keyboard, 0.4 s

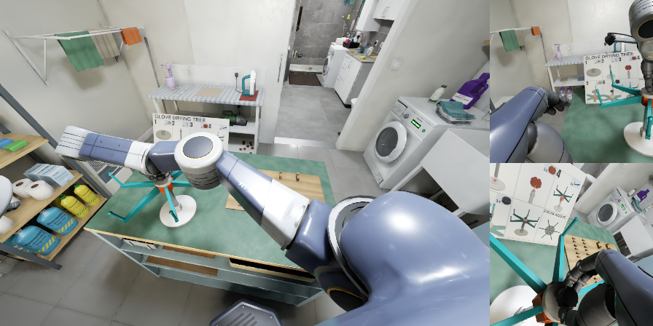R -301 433 393, 4 100 0, 71 -2 70, 23, tips 13 27 124, 24 65 125, 6 65 125, -10 43 56, -22 42 50. L -543 363 160, 43 80 42, 28 32 -90, 96, tips 15 12 123, 21 -106 124, 4 -106 125, -13 -107 122, -28 -104 102. Base. Camera 1531, 0 69 73, 100 0 0

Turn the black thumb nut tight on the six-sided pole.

R> a1 q9 z7 thumb -5 -17 3 index 1 12 2 middle 0 10 2
